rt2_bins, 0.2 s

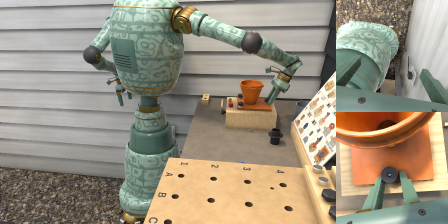R 312 -565 839, -26 34 -90, 79 62 1, 29. L 44 266 728, 6 -10 -99, 91 40 1, 110. Base. Camera -1068 -1156 1395, 67 63 -39, 68 -74 -4

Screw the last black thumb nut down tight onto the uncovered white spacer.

0 124 131 129 128 128 128 189 128 128 128 128 128 128 0 128 128 128
